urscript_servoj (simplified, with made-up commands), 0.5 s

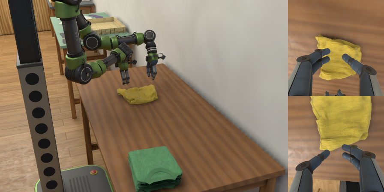R joints -36 -3 101 37 -68 120, 389 90 115, 6 12 -99, 0 -99 -12, 30, tips 0 -24 146, 12 23 147, -12 23 146. L joints -8 18 77 37 -91 100, 568 94 117, -3 5 -100, -1 -100 -5, 30, tips 0 24 145, 12 -23 147, -12 -23 146. Torso joints 755. Base. Camera -49 -1675 876, 27 86 -43, 95 -31 -3
right: servoj([-0.6281, -0.0522, 1.7581, 0.6526, -1.1902, 2.0877])
right: rq_move(194)
right: set_thumb([0.000, -0.024, 0.146])
right: set_index([0.012, 0.023, 0.147])
right: set_middle([-0.012, 0.023, 0.146])
left: servoj([-0.1362, 0.3162, 1.3434, 0.6442, -1.5831, 1.7460])
left: rq_move(194)
left: set_thumb([0.000, 0.024, 0.145])
left: set_index([0.012, -0.023, 0.147])
left: set_middle([-0.012, -0.023, 0.146])
set_torso([0.755])
set_base([0.000, 0.000, 0.0000])

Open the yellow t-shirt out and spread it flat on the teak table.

right: servoj([-0.7681, 0.0337, 1.6578, 0.5576, -1.1272, 2.2199])
right: set_middle([-0.012, 0.024, 0.146])
left: servoj([-0.0109, 0.3148, 1.3195, 0.6880, -1.6204, 1.6202])
left: rq_move(193)
left: set_thumb([0.000, 0.025, 0.146])
left: set_middle([-0.012, -0.023, 0.147])
set_base([0.000, 0.000, -0.0003])
